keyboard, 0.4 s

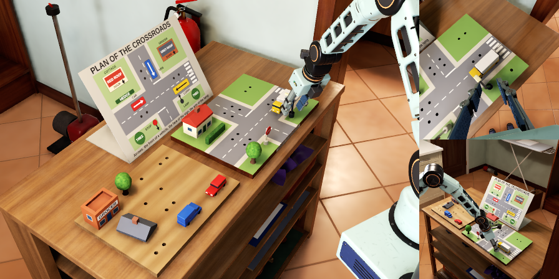R 250 925 1205, -16 92 35, 91 0 41, 44. Camera 985, -1 66 75, 100 2 0

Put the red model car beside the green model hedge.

> a16 r61 s19 k4 e4 j4
